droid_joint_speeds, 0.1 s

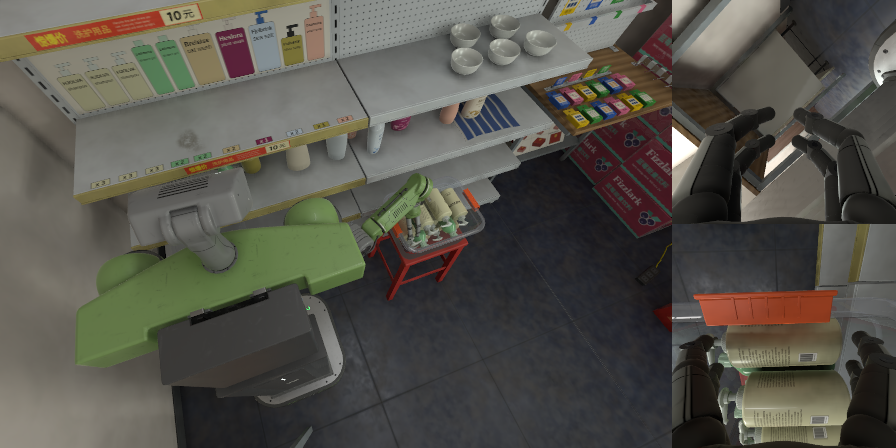R joints 69 -2 59 47 49 -132 -20, 251 -626 690, 2 1 -100, 100 0 2, 126, tips 18 -84 141, 18 82 142, -18 82 142, -18 -82 142. L joints 1 -16 9 38 115 141 -104, -66 234 468, -97 14 -19, 4 -71 -71, 20, tips 18 18 146, 18 -18 147, -18 -18 147, -18 18 147. Torso joints 542. Base. Camera -262 -133 1863, 44 -16 -88, -34 -94 0

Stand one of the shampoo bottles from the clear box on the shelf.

[-0.01, 0.02, -0.12, 0.01, -0.09, 0.14, -0.09, 0.00, 0.000, 0.000, 0.000, 0.000, 0.020, -0.004, 0.000, 0.020, -0.004, 0.000, -0.020, -0.004, 0.00, 0.00, 0.00, 0.00, 0.00, 0.00, 0.00, 0.85, 0.000, 0.000, 0.000, 0.000, 0.000, 0.000, 0.000, 0.000, 0.000, 0.000, 0.000, 0.000, 0.000, 0.000, 0.000, 0.00]
